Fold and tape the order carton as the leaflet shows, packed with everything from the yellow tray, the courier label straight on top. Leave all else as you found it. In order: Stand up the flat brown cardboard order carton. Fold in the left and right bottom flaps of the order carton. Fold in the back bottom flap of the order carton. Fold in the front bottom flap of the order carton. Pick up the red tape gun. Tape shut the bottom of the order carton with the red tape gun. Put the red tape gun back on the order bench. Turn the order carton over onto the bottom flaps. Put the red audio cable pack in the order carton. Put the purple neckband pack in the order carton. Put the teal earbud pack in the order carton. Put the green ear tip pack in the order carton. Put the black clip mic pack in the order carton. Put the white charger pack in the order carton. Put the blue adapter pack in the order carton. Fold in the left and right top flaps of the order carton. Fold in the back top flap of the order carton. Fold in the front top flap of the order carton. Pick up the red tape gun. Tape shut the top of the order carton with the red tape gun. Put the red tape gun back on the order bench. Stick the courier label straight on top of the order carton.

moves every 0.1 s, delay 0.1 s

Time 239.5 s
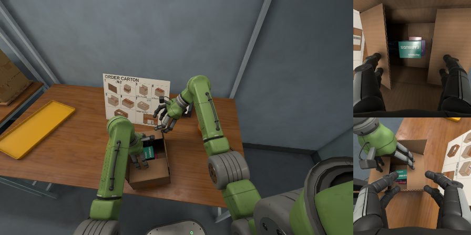C550 R478636358432573488483500598055t518464646i518535646m482535647r482464647e534609293 L455665337509598516518514403126t518574646i518426646m482425646r482574647e447621251

R520501486496500519500t500495500i500505500m500505500r500496500 L500512501490500498500
R518506485496500519500r500496500 L500510501491500497500m500500501
R515509484496499519500 L500507500495500496500m500498500
R513510483496499519500 L499504499499500495500m500497499
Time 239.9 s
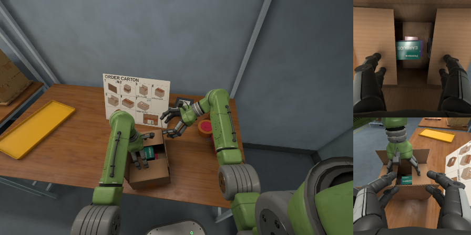C550 R486637352415550485483500599064t518460646i518540646m482539647r482461647e542614286 L455668338512599503518501402126t518574646i518426646m482430648r482574647e447618259

R510511483497500518500e507516486 Lm500496499
R507512483497500518500m500501500e505516488
R504511485496500519500e504513491 Lm500496498
R502508488497500518500e502510495
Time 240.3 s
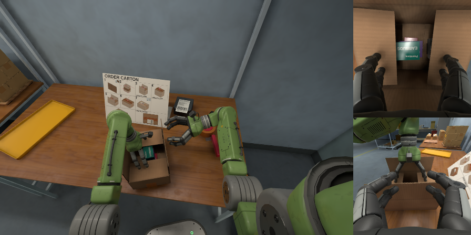C550 R490640345404524483483500599064t518459646i518540646m482540647r482460647e545619280 L455667338515599503518500402126t518574646i518426646m482428648r482574647e446618260

R501505492498500511500e501506498 Lm500496498
Re500502500
hold
Lm500497499
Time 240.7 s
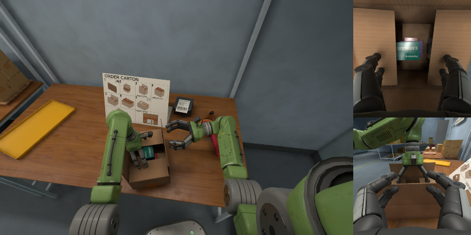C550 R490641343402510483483500599064t518459646i518540646m482540647r482460647e545622278 L455667338515599503518500402126t518574646i518426646m482426647r482574647e446617260

hold
hold
R492500499500498500500
R484500498
R482500498501499497500
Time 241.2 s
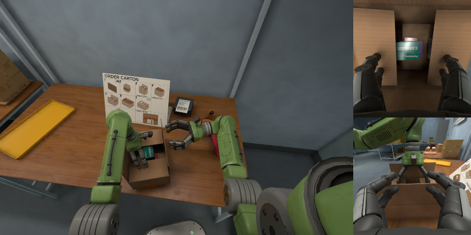C550 R489641343402510482482500598064t518459646i518540646m482540647r482460647e545622278 L455667338515599503518500402126t518574646i518426646m482425647r482574647e446618260

R483499497501500495500 Lr500500499
R483500496501500494500 Lr500499500
R482501495501500493500 Lm500499499r500500501
R482502495502500493500 Lr500500501
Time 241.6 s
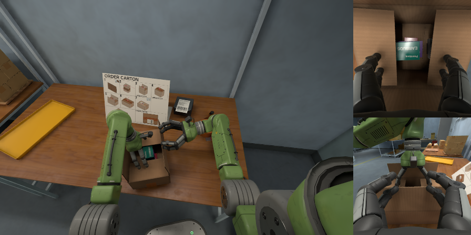C550 R482641342403517481481500598064t518459646i518540646m482540647r482460647e543622277 L455667338515599503518500402126t518574646i518426646m482425646r482574646e446618260

R481504495502500493500 L501503498
R481506495501500493500r500499500 Lm500501500
R482507496501500493500
R484508496501500493500 Lm500502501r500499500
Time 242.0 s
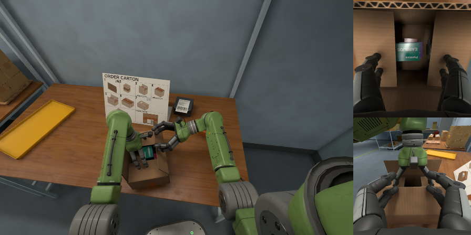C550 R475643340406528482481500598064t518459646i518540646m482540647r482460646e541622275 L455667338515599503518500402126t518574646i518426646m482424645r482575647e446618260

R486510496501500494500t500503500i500497500m500498500r500503500
R492515497501499496500i500495500m500495500r500505500 Lm500503502
R498521498500499497500t500513498i500481497m500481497r500519497 Lr500498500
R504524499500500498500t500524495i500467491m500466491r500534491 Lm500504502
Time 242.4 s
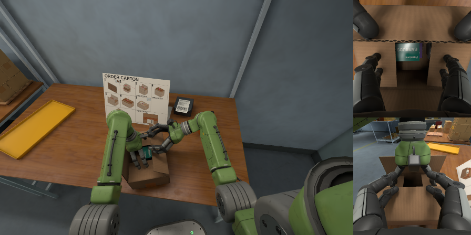C550 R470647340408536482481500598060t518461646i518538646m482539646r482461646e540622275 L455667338515599503518500402126t518574646i518426646m482424645r482575646e446618260

R505523500t500526493i500466489m500464489r500535489 Lm500504502
R502520499t500490502i500514503m500513503r500485503 Lm500504502r500498501
R498516498m500530508r500469508 L500501498m500505502
R496514497m500538508r500462508 L500490498r500497502
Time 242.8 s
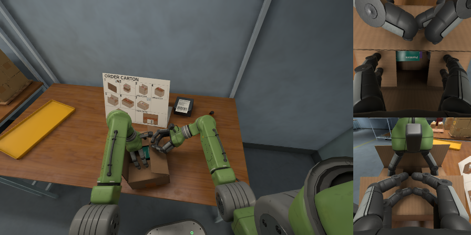C550 R471655340409537483481499598012t518482642i518510640m482509639r482491639e540624275 L455667338515599503518501402126t518574646i518426646m482424646r482575646e446618260

R495513497m500528503r500472503 L498476498500499499500m500505502
R496511498m500519501r500480501 L495464498500499498500m500503501r500499501
R497513496m500512500 L493454498501499496500m500499499e496480503
R498511497m500504500r500492500 L489453496501500491500m500498499r500501499e492485504
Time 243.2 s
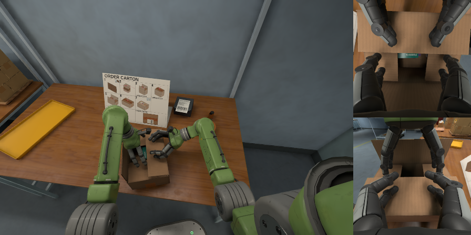C550 R470660340409537482481500598054t518464646i518535646m482546647r482456647e540625275 L454658337517599504519500402126t518574646i518426646m482429648r482573647e446613260

R499510497m500498500r500497500 L486457496502500487500e489489505
R499508498m500495500r500499500 L489473498502500491500
Rm500492500r500502500 L495490499m500499500r500501500
Rm500490499r500505500
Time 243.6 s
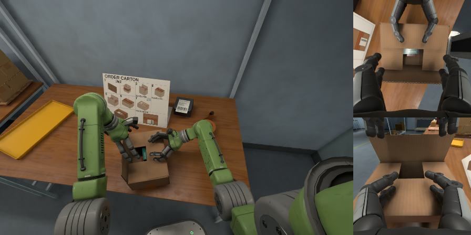C550 R469663340409537482481500598055t518464646i518535646m482549647r482452647e539626276 L450642336530595506520501402126t518574646i518426646m482427647r482573647e442608261

Rm500488499r500508500
Rm500488499r500510500
Rm500490500r500512500
Rm500491499r500514499
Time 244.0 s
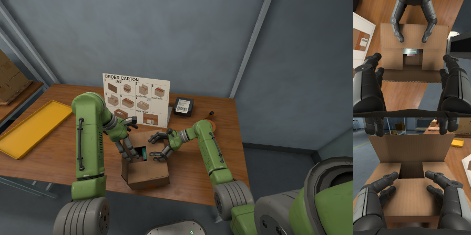C550 R469663340409537482481500598055t518464646i518535646m482541646r482453647e539626276 L450641336530595506519500402126t518574646i518426646m482426647r482574647e442608261

Rm500491499r500515499 L499500500
R501504498r500515499
R501504498m500494500r500514499 L500500500
Rr500513499
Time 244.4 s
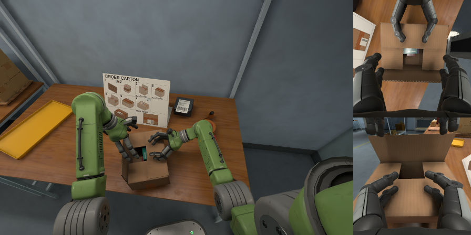C550 R469663340409537482481500598055t518464646i518535646m482534646r482460647e539626276 L449641337530595506519500402126t518574646i518426646m482426647r482574647e442608261

Rm500497500r500512499
Rm500498500 L497499499501500496500
L490497497502500488500e491503497
R500505499m500499500 L485495496503500483500e487503497
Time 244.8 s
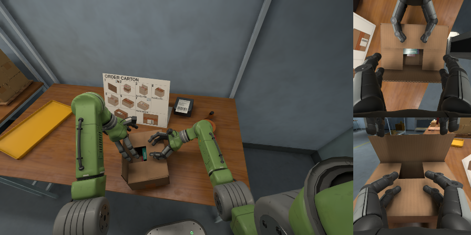C550 R469663340409537482481500598055t518464646i518535646m482533646r482466646e539626276 L449641337532595507519500402126t518574646i518426646m482426647r482574647e442608261

R500505499 L483494496504501482500e487501498
Rm500500501r500507499 L484495495504501482500e487500499
L484496495503500482500
Rm500501501r500506499 L485497495503500482500
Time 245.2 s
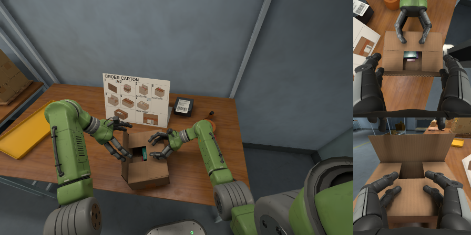C550 R469663340409537482481500598055t518464646i518535646m482533646r482466646e539626277 L443639335555583511519501402126t518574646i518426646m482426647r482574647e436609260

L485499495503500482500
L486501496503500481500
Rm500502500 L488503496504500482500
Rm500503500r500505499 L490505496504500482500
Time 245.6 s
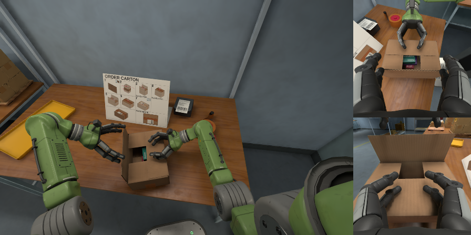C550 R469663340409537483481500598055t518464646i518535646m482533647r482467646e539626276 L437638333578561515519500402126t518574646i518426646m482426647r482574647e429608260

Rr500504500 L492508496503500482500
Rm500503501 L493508497503500482500
Rm500503501r500503500 L495509497504500482500
Rm500504501 L500507499503500486500
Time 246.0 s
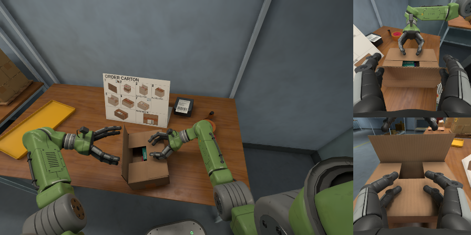C550 R469663340409537482481500598055t518464646i518535646m482534646r482467646e539626277 L434640332590540517519500402126t518574646i518426646m482426647r482574647e425608262

Rr500502500 L507504500
L513501502
Rm500505500r500501500 L516500502
Rm500506500 L516500502500500501500
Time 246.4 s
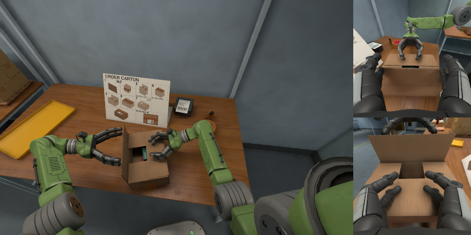C550 R469663340409537482481500598055t518464646i518535646m482534647r482467646e540626276 L436642332594528518518500402126t518574646i518426646m482426647r482574647e425610262

L516501503500500501500
Rm500506501r500500501 L517503503500500502500
Rr500499501 L518504503m500501500
Rm500506501 L519505503499500501500
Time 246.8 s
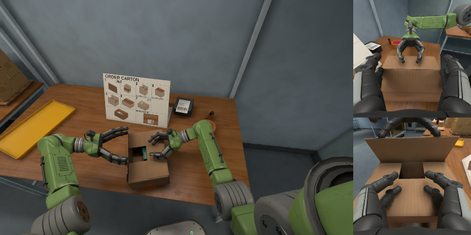C550 R469663340409537482481500598055t518464646i518535646m482534646r482467646e540626277 L442642333594530518519500402126t518574646i518426646m482425647r482575646e429613261

Rr500498501 L518507503499500501500r500499500
L517508502500500501500
Rm500506501r500497501 L516509502500500501500
L516511502
